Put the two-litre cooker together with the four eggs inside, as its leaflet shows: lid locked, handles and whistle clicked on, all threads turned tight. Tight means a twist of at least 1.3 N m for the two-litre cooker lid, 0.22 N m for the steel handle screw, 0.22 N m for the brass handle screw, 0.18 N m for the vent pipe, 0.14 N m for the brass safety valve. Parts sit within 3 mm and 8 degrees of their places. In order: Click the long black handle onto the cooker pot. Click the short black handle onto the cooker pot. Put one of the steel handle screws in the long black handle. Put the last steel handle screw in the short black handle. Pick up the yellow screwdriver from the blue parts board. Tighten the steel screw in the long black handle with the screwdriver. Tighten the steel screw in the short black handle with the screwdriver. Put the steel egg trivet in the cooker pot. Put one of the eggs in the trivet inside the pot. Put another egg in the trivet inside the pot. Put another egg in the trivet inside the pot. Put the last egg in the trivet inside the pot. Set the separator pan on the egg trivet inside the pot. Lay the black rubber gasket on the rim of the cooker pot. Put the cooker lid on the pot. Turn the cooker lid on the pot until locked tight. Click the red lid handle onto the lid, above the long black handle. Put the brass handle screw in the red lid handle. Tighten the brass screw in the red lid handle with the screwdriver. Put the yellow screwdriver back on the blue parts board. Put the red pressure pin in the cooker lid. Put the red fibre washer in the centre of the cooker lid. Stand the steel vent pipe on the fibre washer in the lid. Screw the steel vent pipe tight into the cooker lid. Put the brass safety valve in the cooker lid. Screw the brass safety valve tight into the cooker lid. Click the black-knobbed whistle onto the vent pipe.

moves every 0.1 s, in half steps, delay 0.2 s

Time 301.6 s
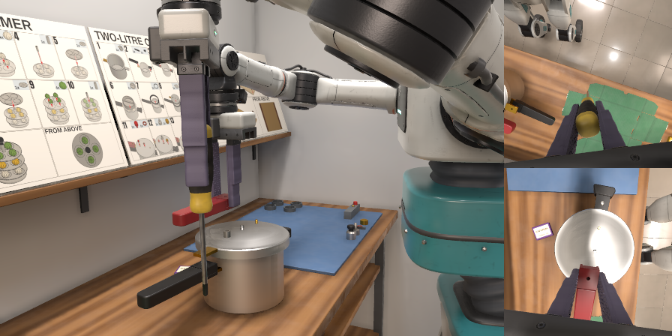C510 R483553456502600501583499444033e527499514 L483526374500600500500500400029e520489316

R479498465
R488500486
R495500497
hold
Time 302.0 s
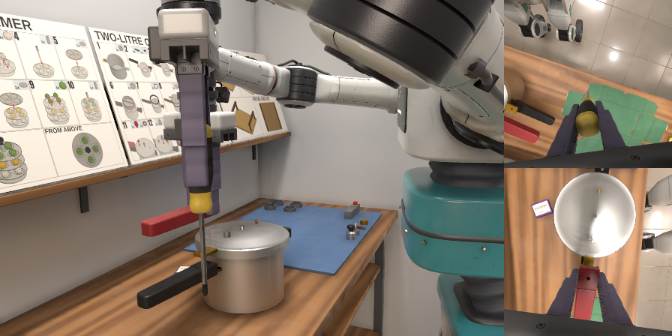C510 R475553442500600501582500443033e523498497 L483526374500600500500500400029e520488316

hold
R500502500
R498506500
R498512500
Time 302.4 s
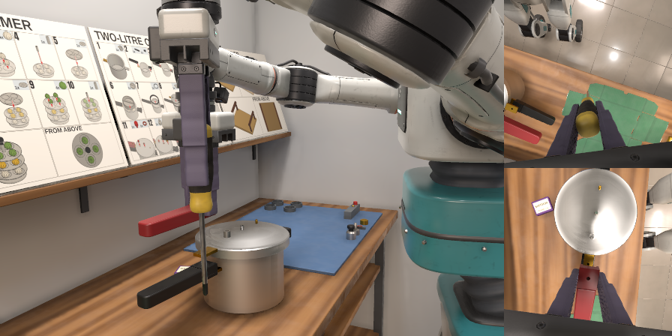C510 R475553441500600500582500443033e523498497 L483525374500600500500500400029e520488316

R500518500498500500500
R500526500
R498532500
R500538500
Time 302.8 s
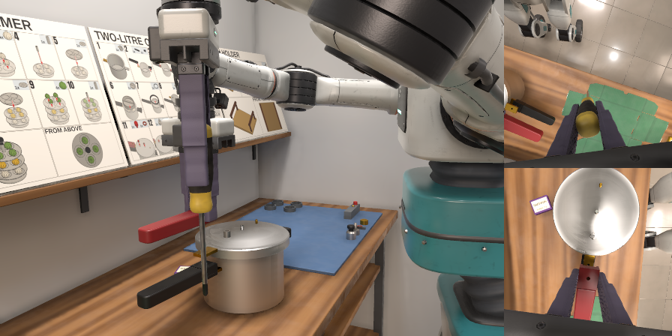C510 R475556441500600500582500443033e523499497 L483526374500600500500500400029e520489316

R500538500500502500500
R500530500
R500520500
hold
